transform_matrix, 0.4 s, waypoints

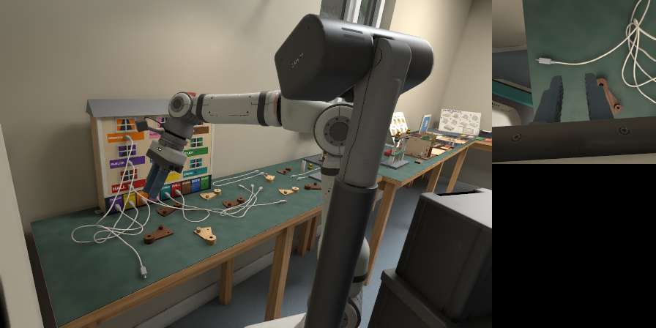R 318 408 946, -16 40 -90, 92 40 1, 24. Base. Camera -331 391 1246, 89 -32 -32, -31 -95 9
matrix: -0.367 0.916 -0.162 0.318 0.823 0.401 0.402 0.408 0.433 0.015 -0.901 0.946; gripper: 0.024
base: 0.000 0.000 0.000

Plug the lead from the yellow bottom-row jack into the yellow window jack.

matrix: -0.685 0.653 -0.324 0.288 0.585 0.757 0.291 0.418 0.435 0.010 -0.900 0.915; gripper: 0.023
